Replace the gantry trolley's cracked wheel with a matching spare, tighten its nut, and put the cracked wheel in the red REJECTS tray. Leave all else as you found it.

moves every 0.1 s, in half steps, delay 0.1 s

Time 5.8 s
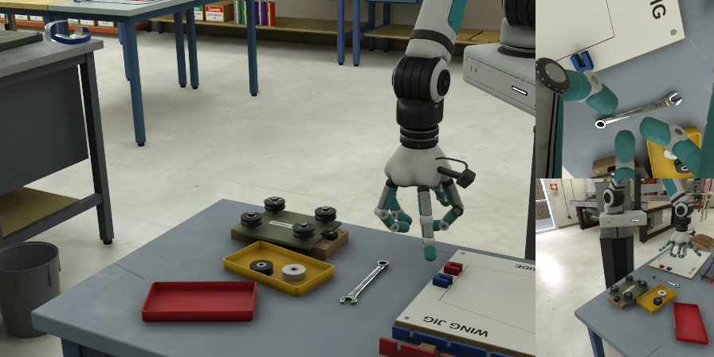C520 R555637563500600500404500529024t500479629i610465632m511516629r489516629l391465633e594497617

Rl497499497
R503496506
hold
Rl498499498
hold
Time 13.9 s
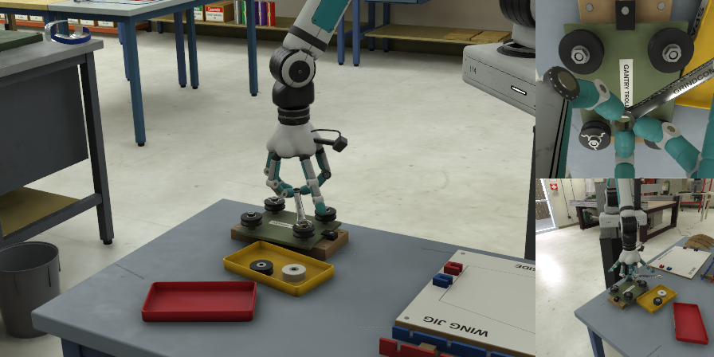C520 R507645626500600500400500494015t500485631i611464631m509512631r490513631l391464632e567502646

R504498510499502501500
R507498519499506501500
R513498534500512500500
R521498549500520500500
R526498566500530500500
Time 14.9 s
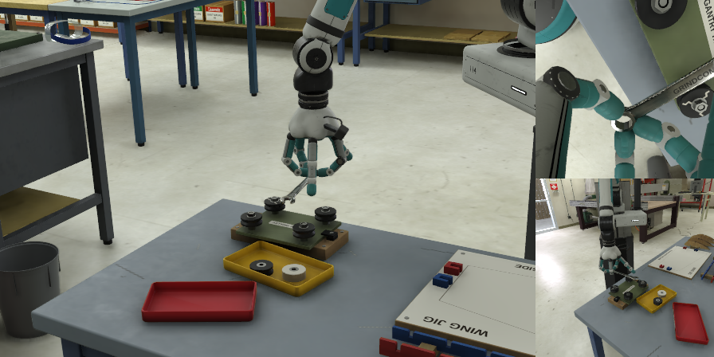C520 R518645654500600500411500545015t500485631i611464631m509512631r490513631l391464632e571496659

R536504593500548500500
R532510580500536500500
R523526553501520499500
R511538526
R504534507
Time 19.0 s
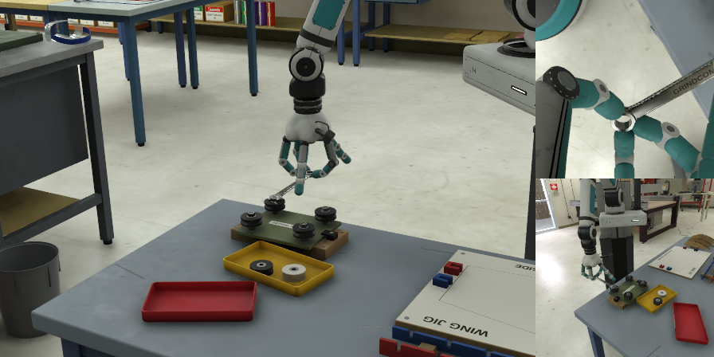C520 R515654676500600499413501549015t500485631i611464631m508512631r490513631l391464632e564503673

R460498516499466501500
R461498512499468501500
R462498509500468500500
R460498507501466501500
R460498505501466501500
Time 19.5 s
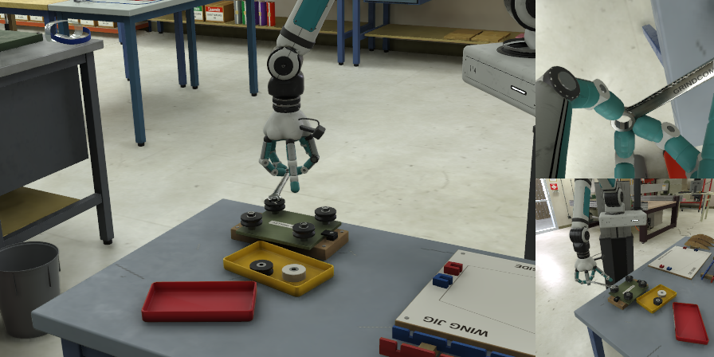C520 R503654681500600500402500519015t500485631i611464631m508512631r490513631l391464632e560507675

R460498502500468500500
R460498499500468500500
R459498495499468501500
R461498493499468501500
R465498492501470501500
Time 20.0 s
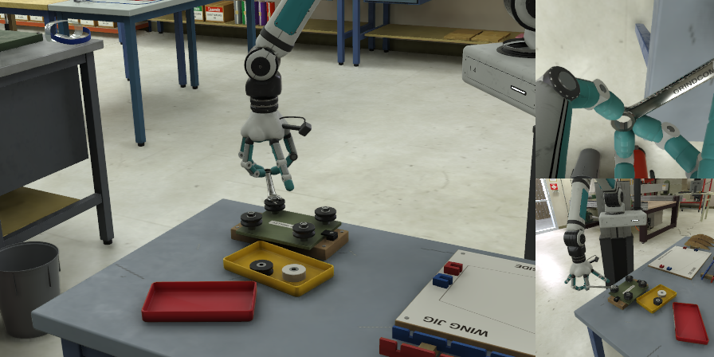C520 R492654681500600500401500487015t500485631i611464631m508512631r490513631l391464632e556513675

R469498491501474501500
R479498492500482500500
R494498497500492500500
hold
hold
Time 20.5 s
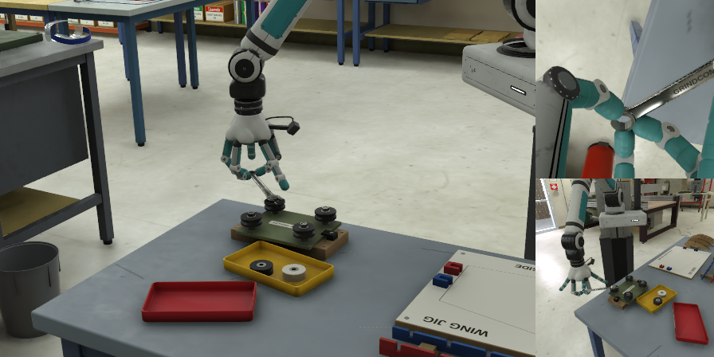C520 R484655679500600500406500467015t500485631i611464631m508512631r490513631l391464632e554517673

R500498500
hold
hold
R508498503500506500500t500513489m494492493r507491493
R513498505500510500500
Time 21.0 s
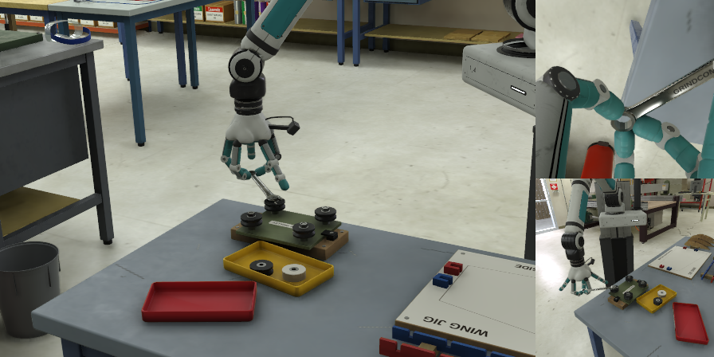C520 R484654679500600500405500467015t500485631i611464631m508512631r490513631l391464632e554517673

R507498507
R500498511r507491492
R492498518
R490498521m494492494
R490498518
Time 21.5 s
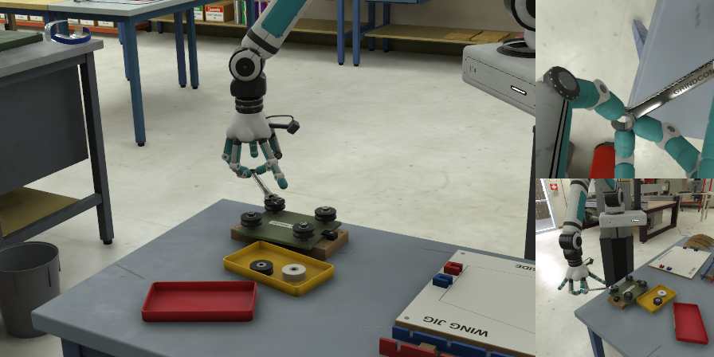C520 R484654682500600500404500471015t500485631i611464631m509512632r490513632l391464632e554517675

R493498513
hold
hold
hold
R500490503
R498478507
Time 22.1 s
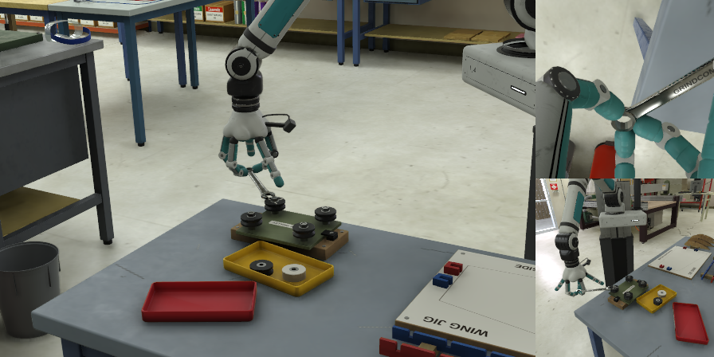C520 R483654684500600500404500471015t500485631i611464631m509512632r490513632l391464632e553518676

R497462511
R498450507500502500500
R519456476500506500500
R543472440500512500500
R562486414500518500500
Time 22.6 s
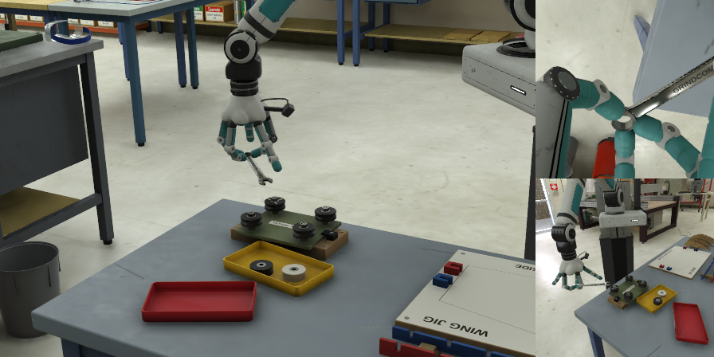C520 R483645684500600500404500473015t500485631i611464631m509512632r490513632l391464632e557512676

R572494402499522499500
R575498399499526499500
R574498397500528500500
R572498399499528501500
R574498400497530500500
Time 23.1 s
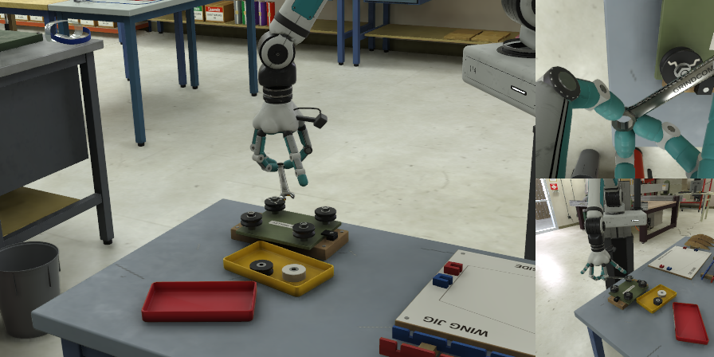C520 R502644657500600501400500495015t500485631i611464631m509512632r491513632l391464632e565501662

R574498400499532499500
R572498399499532499500
R572498399497532500500
R574498400497530500500
R574498400499528499500
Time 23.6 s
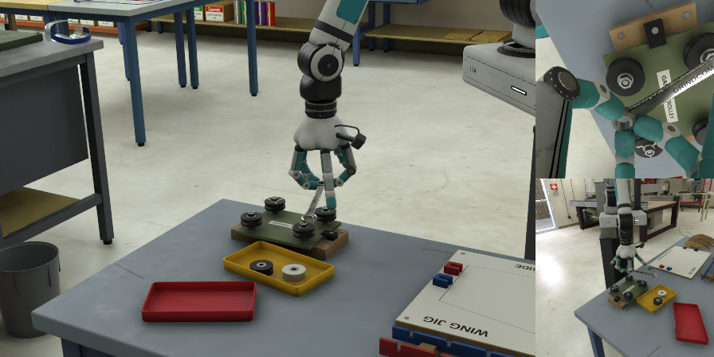C520 R522644628500600501403499525015t500485631i611464631m509512632r491513632l391464632e574495647

R574498400499528499500
R572504402497526500500
R568514406497522500500
R549548432499514499500
R528580463499508499500
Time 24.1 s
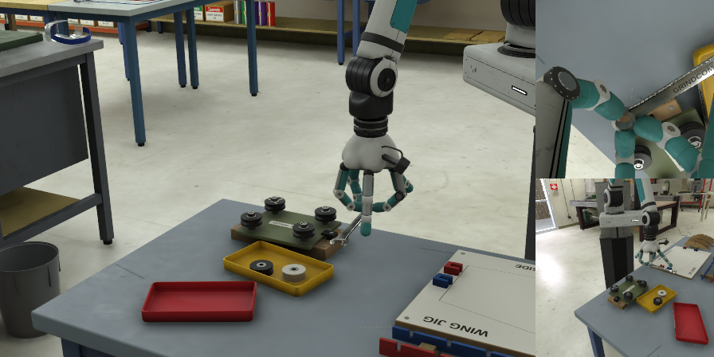C520 R542645600499600501412499548015t500485631i611464631m509512632r491513632l391464632e583495632

R512586486
R503572497
R501552501
R501536501
R501524501
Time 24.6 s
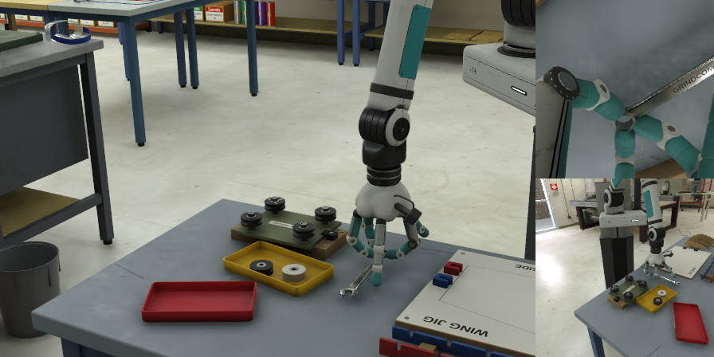C520 R545665595500600500414500551015t500485631i611464631m509512632r491513632l391464632e576509621

R501514501
R500506503
hold
hold
hold
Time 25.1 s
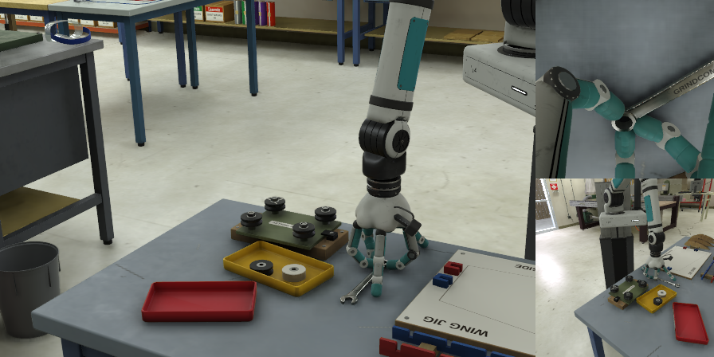C520 R545670595500600500414500551015t500485631i611464631m509513632r491513632l391464632e574512619

hold
hold
R503498503
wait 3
Rt500507495m497496497r504495496l499500499
Rt500499500m500499500r500499500l499500500
Rm500501500r500501500
Rm500501500r500501500l499500499
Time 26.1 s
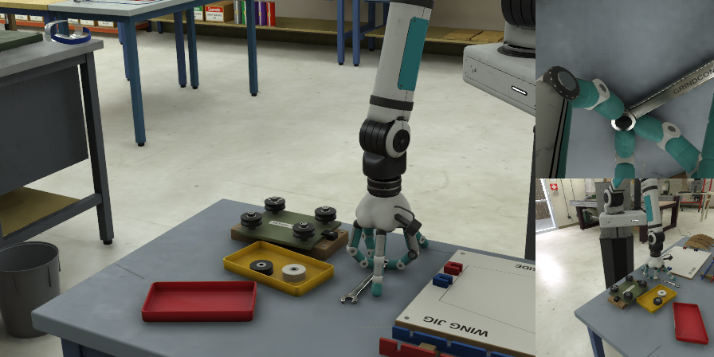C520 R546670595500600500414500551016t500484632i611464631m509513632r490514632l391465633e574512619

Rt500500499m501501499r500501499l500500501
Rt500499499r499501499l502500502
Rt500495500m503504500r497504500l500500501
Rt500493500i501500499m504506500r496504500l498499498
Rt500495501m503504501r498503501l497499497
Ri502499498l496499497
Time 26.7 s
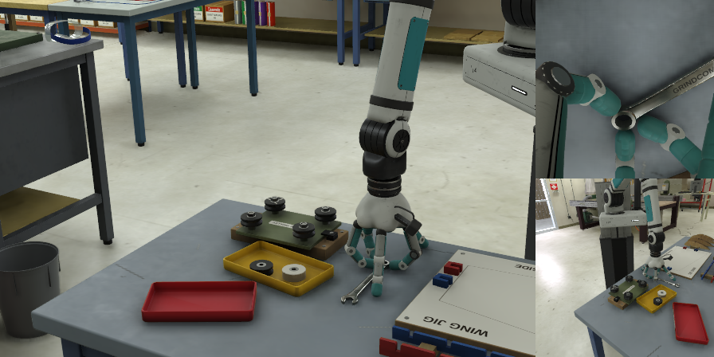C520 R546670595500600500414500551026t500479631i611464631m512517632r487518632l391464633e574512619

hold
hold
R500494503i501500499
R500488503
R501474501
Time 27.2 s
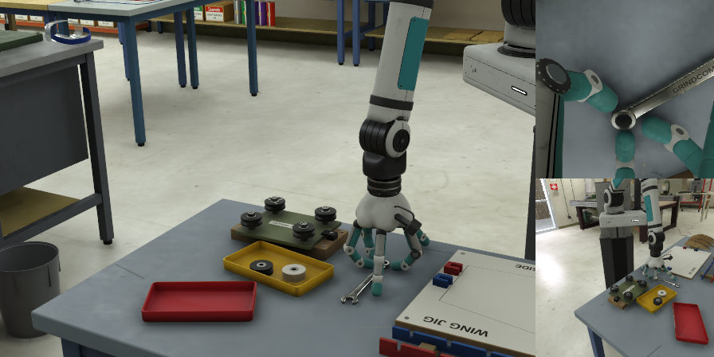C520 R545669595500600500414500551030t500477632i612463630m513519633r487519633l388464630e574512620

R503456503i502499498
R501434501
R501412501500502500500i502499498
R485412517500522500500
R461432543499554499500
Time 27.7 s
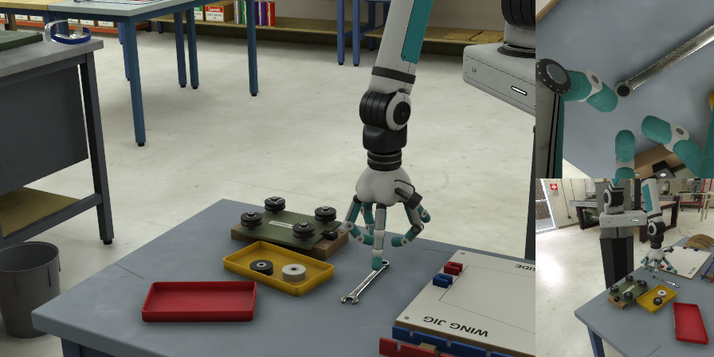C520 R545655595500600500415500552030t500477632i613463629m513519633r487519633l388463630e581501625

R440460562499574499500
R434484567499582499500
R437496565500584497500
R442500561500584497500
R445500561500584497500
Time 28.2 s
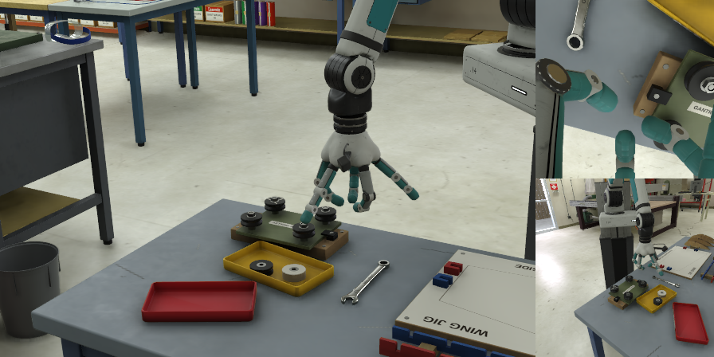C520 R530645610501600498466502594030t500477632i613463629m513519633r487519633l388463630e577496638

R445500561501586499500
R443498559501586499500
R443498559500584497500
R442500561500584497500
R437500565500584497500
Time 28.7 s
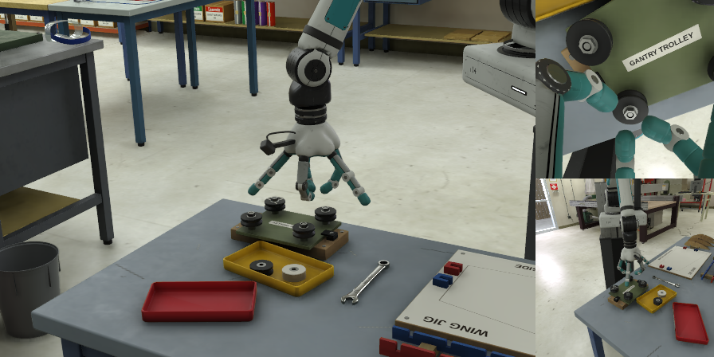C520 R514645626503600497546502589030t500477632i613463629m513519633r487519633l388463630e569500647

R439500566500576497500
R445498561501560499500
R458498545501542499500
R472498529501524499500
R488498517500512500500
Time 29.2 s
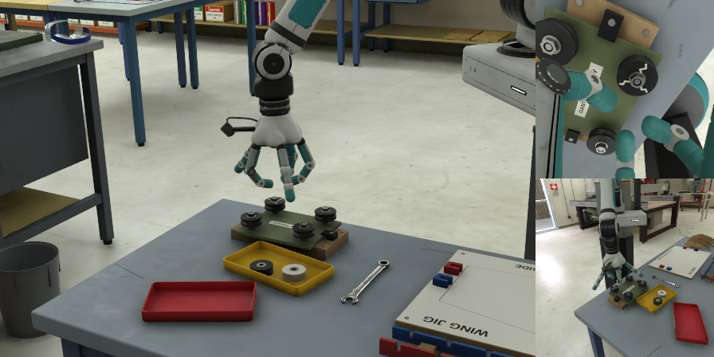C520 R499645642503600495590499543030t500477632i613463629m513519633r487519633l388463630e562505656

R496498507
R501498501501500501500
hold
hold
R501508501500506500500t500503500m498497500r502497500
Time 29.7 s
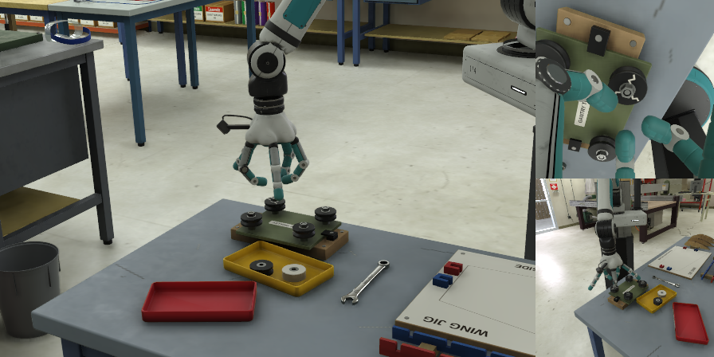C520 R497645644503600496592499538030t500477632i613463629m513519633r487519633l388463630e561506657

R501518501500512500500t500501499m499499499r500499499
R500530503500516500500t500505497i498501502m497496497r503496497l503501503
R501538504500518500500t500502501i500501500m499498500r501498500l499500500
R501532504500512500500t500501500m499499500r501499500l500500499
R501520501t500505497i498501502m497495497r503495497l502501501
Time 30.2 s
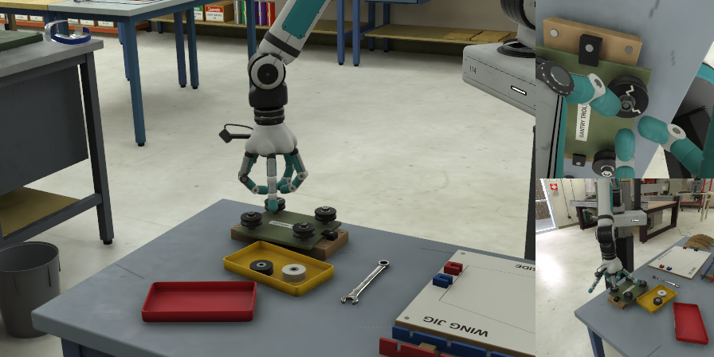C520 R497652644503600496596499527023t500481631i612464630m511516631r489516631l388464630e558510657

R503508500t500499501i501499499m500500501r499500501l499500499
R503502500t500503499i498500502m498498499r502498499l498499498
Rt500498502i501499499m501502502r499501502l495498495
Rt500502500m499499500r501499500l497499497
Rt500499502m500500502r500500502l496499496
R501498504t500503501m498497501r502497501
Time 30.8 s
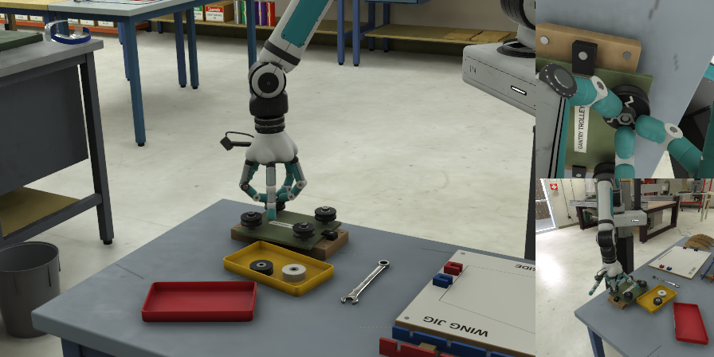C520 R497655644503600496597499526018t500483631i612463630m510514632r490514632l391465633e557512656

Rt500504501m498496501r502497501
R500498503500498500500t500505500m497496500r503496500
R501498501t500505500m497496500r503496500
Rt500500499m500499499r501499499
R501500501500498500500t500507494i499501501m496494494r504494494l498499498
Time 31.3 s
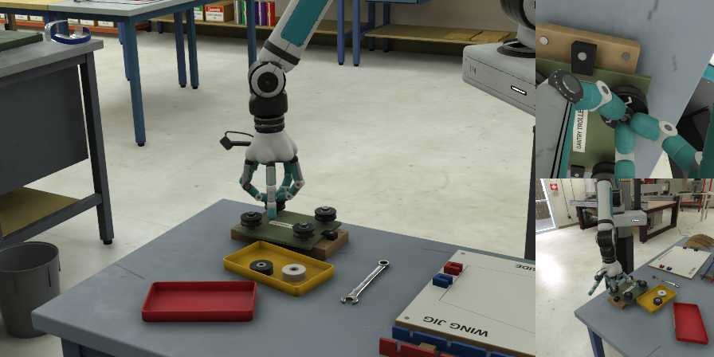C520 R496655645503600496596499527010t500487633i612463629m507510634r492511634l391465633e557512657

Rt500514488i496502504m492489489r508489489l501500500
Rt500518484i493502506m490486485r510486485l504501503
Rt500517485m490486486r510487486l505502504
Ri494502505r511486486l503501503
Ri506498494l494498495
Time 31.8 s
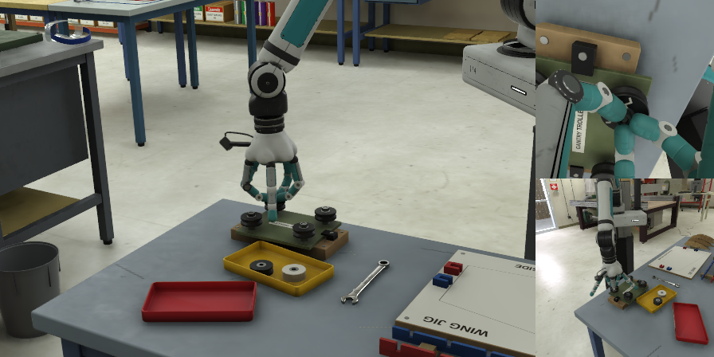C520 R496655645503600496596499527009t500488632i606465635m507510632r492510632l399467639e557512657

Ri506498495l494498495
Ri506498495l494498495
Ri504499496l495498495
Ri505499495l495498494
Ri505498494
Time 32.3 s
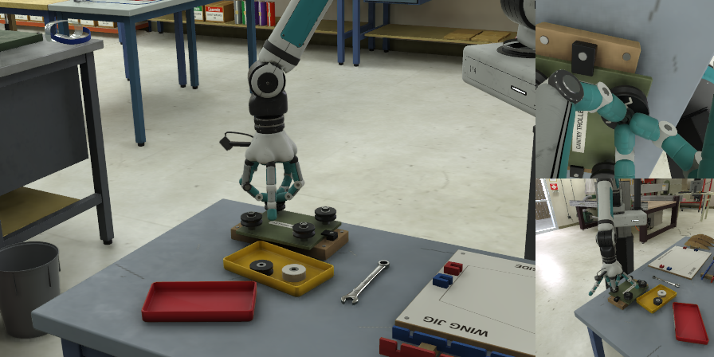C520 R496655645503600496596499527008t500488632i611464630m507510632r493510632l391465633e557512657

hold
hold
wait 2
R501498501499470501500
R501498501497438503500
R503498503497418503500
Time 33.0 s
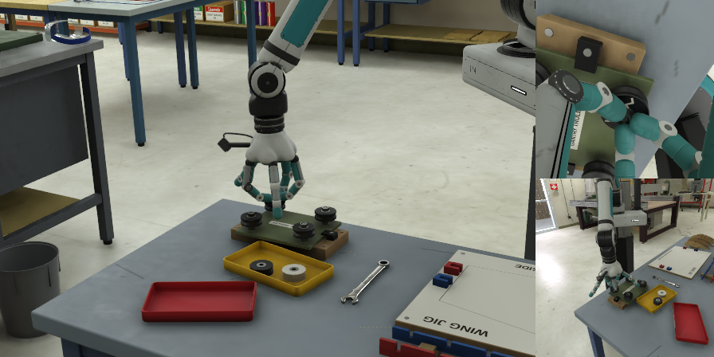C520 R496655645503600496590499543008t500488632i613463629m507510632r493510632l390464630e557512657

R503498503498406504500
R501498501497400506500
R503498503496398504500
R503498503496398504500
R501498501497398506500
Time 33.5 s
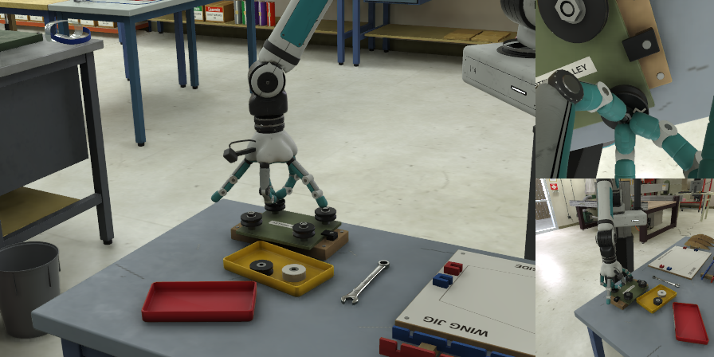C520 R496655645503600495521504598008t500488632i613463629m508509632r493510632l390464630e557512657

R501498501497398506500
R501498501498398504500
R501498501498400504500
R501498501496400504500
R503498503496398504500
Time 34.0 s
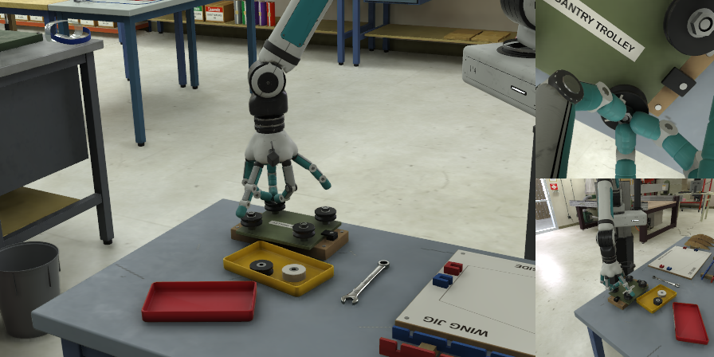C520 R496655645503600496430505572008t500488632i613463629m508509632r494510632l390464630e557512656

R503498503497398506500
R501498501497398506500
R501498501498400504500
R501498501498400504500
R501498501496398504500
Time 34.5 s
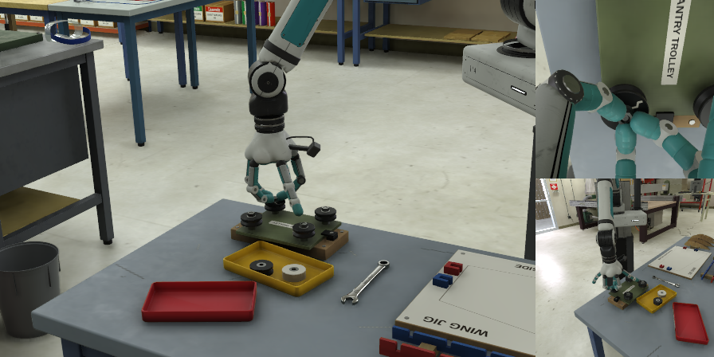C520 R496655645503600496402502482008t500488632i613463629m508509632r494510632l390464630e557512657

R501498501496398504500
R501498501497398506500
R501498501497398506500
R501498501496400504500
R501498501496400504500
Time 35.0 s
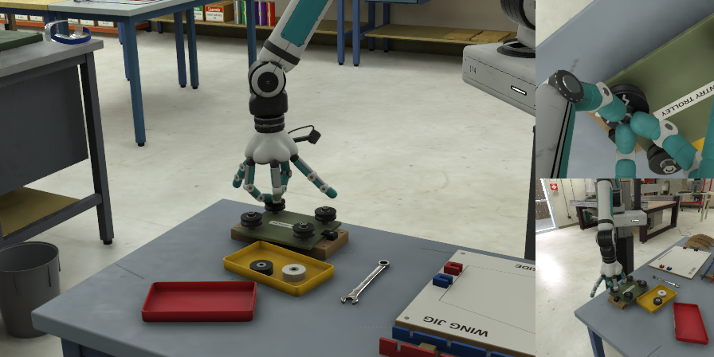C520 R496655645503600496460497408008t500488632i613463629m508510633r494510632l390464630e557512657

R501498501497398506500
R501498501497398506500
R501498501497400506500
R503498503497400506500
R503498503498398504500
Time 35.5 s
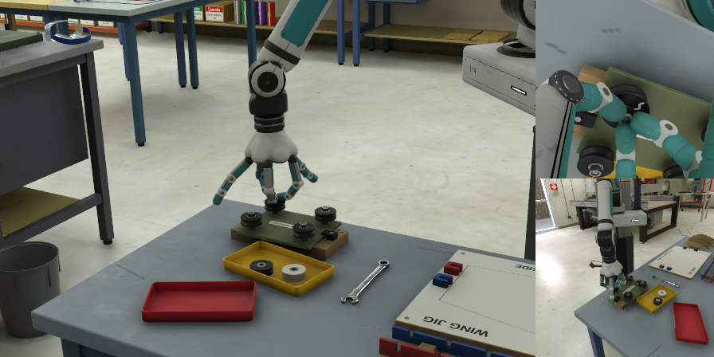C520 R496655645502600495554495416008t500488632i613463629m508510633r494510632l390464630e557512657

R503498503497398503500
R503500503497406503500
R503500503497420503500
R503500503497448503500
R503500503499478501500
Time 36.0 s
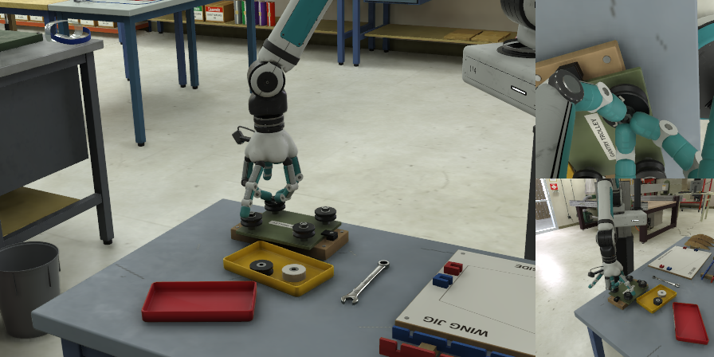C520 R496655644503600496599496485008t500488632i613463629m508510632r494510632l390464630e557512657

hold
hold
R503500503500504500500t500512490i504499496m493491491r507490491l499500499
R503500503500510500500t500503498i501500499m498498498r502497498l499500500
R503500503501530499500t500499500i500500501m500501500r499500500l499500500
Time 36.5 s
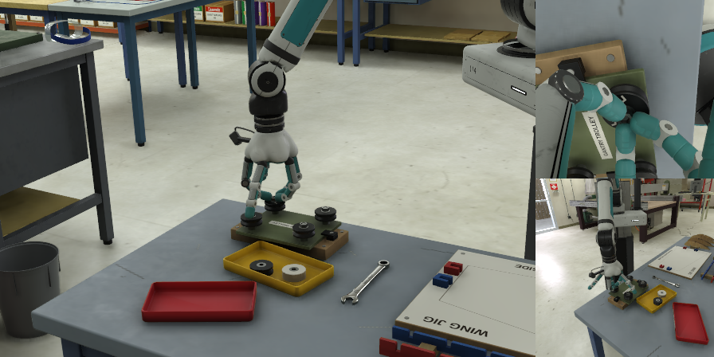C520 R496655644503600496599497489008t500488632i614463628m508510632r494510632l390464630e557512657

R503500503500556497500i499500501r499501500l501500500
R501500501502580496500t500499500m501501500
R501500501502596496500t500499500m501501500r499501500
R501498501503602497500t500496500m502503500r498503500
R501498501504602496500t500495500m502503500r496503500
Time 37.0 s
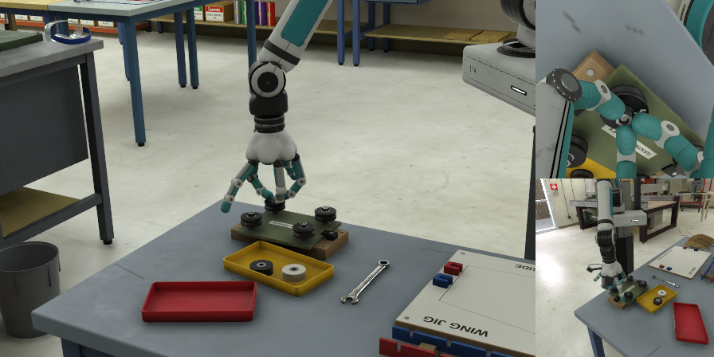C520 R497655645503600495570495429012t500486632i613463629m509511633r493512633l392465632e557512657

R500498500503602494500t500497500r496503500
R501498501502602496500r498501500l497499498
R501498501502602496500m500501500l496499498
R501498501502602496500m500501500l499500500
R501498501503602494500l500500501
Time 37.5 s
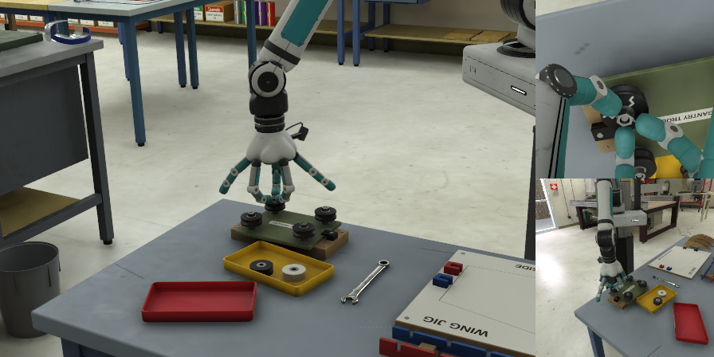C520 R497655645503600495479496402020t500482632i613463629m511514633r489515633l389464630e557512657

R501498501503602494500i500501500l499500500
R501498501504602496500
R501498501503600497500l498500499
R501498501502600496500
R501498501502602496500
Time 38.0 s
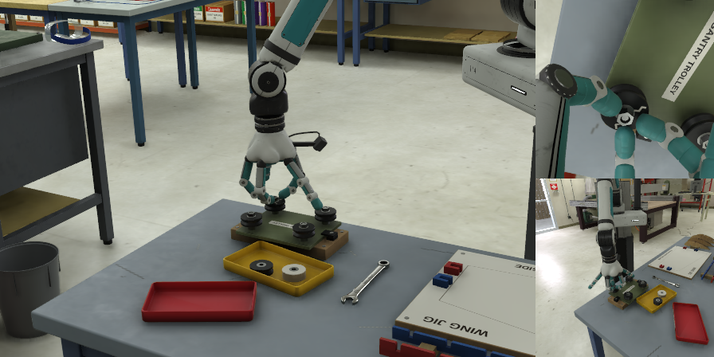C520 R497655645502600496407501463020t500482632i613464629m511514633r489515633l387463629e557512657

R501500501503602494500
R501498501503602494500
R501498501502602496500l499499499
R501498501503602497500
R501498501504602496500
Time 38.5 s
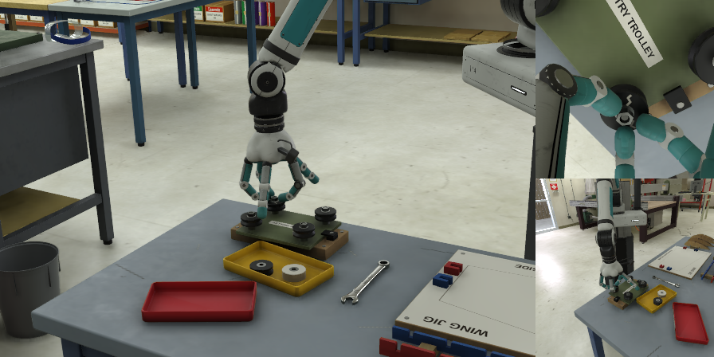C520 R497655645503600495418505557020t500482632i613464629m511514633r489515633l388464630e557512657

R501498501502602496500
R501498501502602496500
R503498503503602494500
R501498501503602494500
R501498501503602497500
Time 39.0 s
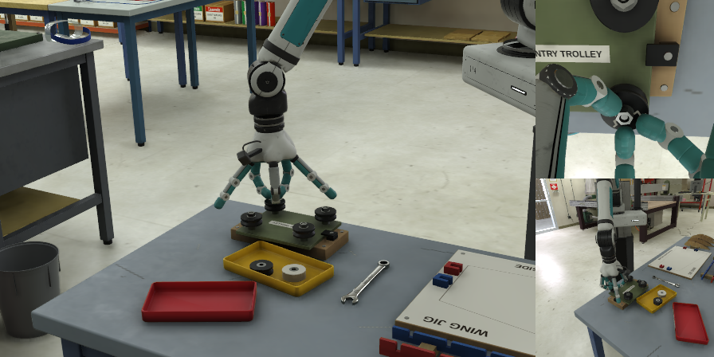C520 R497655645503600496503504600020t500482632i613464629m511514633r489515633l387463629e557512657

R501498501503602497500
R503498500502600496500
R501498501503600494500
R501498501504594496500
R501500501503582497500
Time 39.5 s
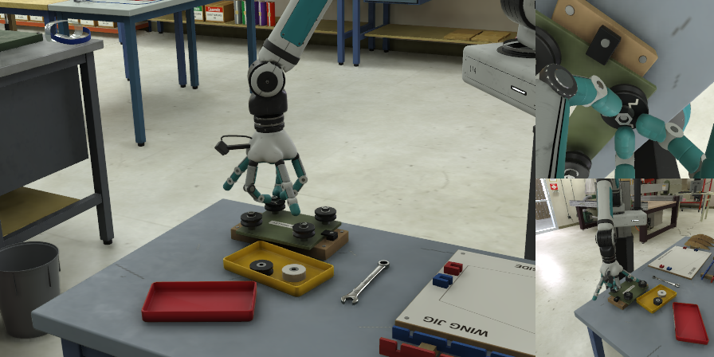C520 R496655645503600496584500554020t500482632i613464629m511514633r489515633l387463629e557512657

R501498501501554499500
hold
hold
R503500500m499500500
Rt500504500m497497500r502497500
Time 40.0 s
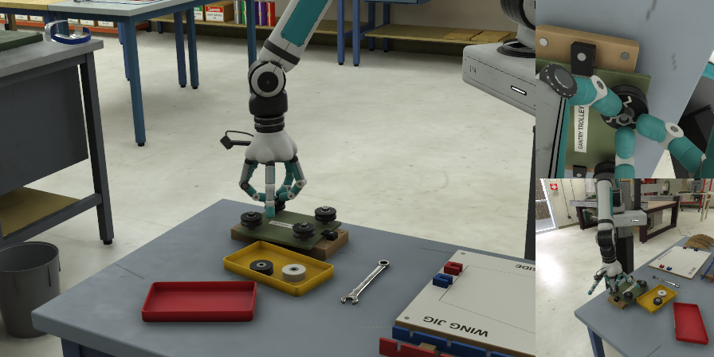C520 R496655645503600496597499525020t500482632i613464629m511514633r489515633l387463629e557512657

Rt500505500m497496500r503496500
R501498501500498500500t500505500m497496500r503496500
Rt500505500m497496500r503496500
Rt500499500m500499500r503496500
Rt500504497i499500501m498497497r502497497l501500500
Rt500511490i495501504m494491491r506492491l503501503
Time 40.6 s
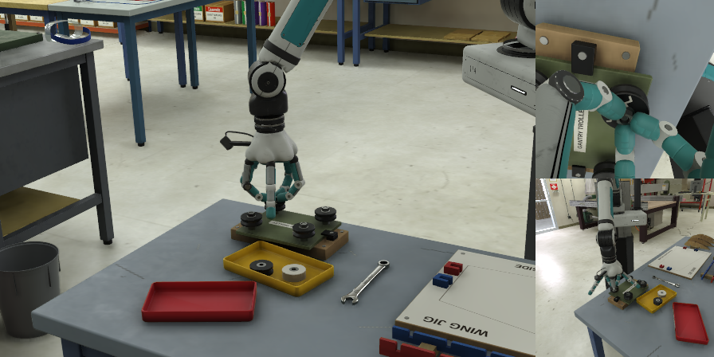C520 R497655644503600496597498526011t500486633i613464629m508510633r492511634l387463629e557512656

Rt500517486i494502505m490487487r509488487l506502505
Rt500513490i494502505m492490491r507491491l506502505
Ri502499497l496499496
Rl496499495
hold
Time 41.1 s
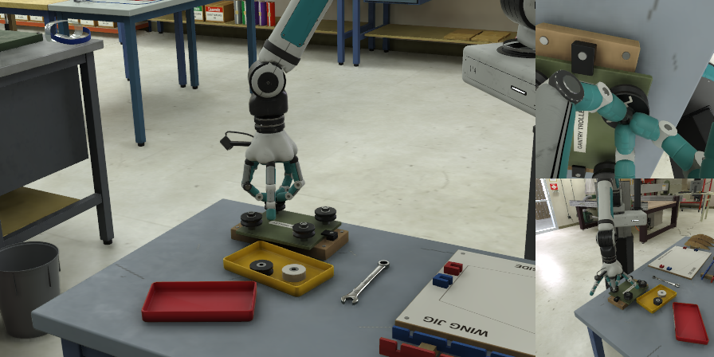C520 R497655644503600496597498526008t500488632i608465632m507510632r493510632l390464632e557512656

hold
hold
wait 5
R501498501499468501500
R501498501497436503500
R501498501497418503500
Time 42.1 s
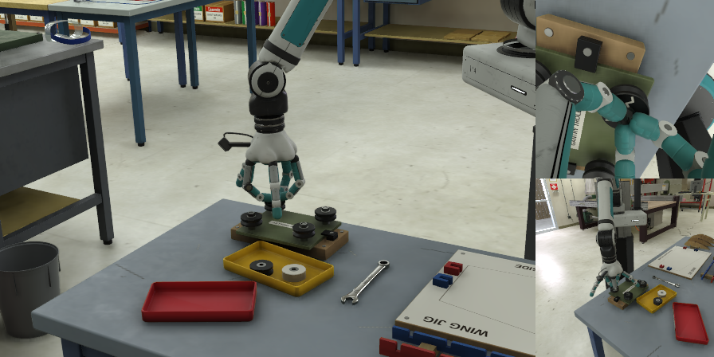C520 R497655644503600496591499542008t500488632i610464630m507510632r493510632l391464631e557512657

R501498501497406506500
R503498500497398506500
R501498501497398506500
R501498501497398503500
R501498501498398504500
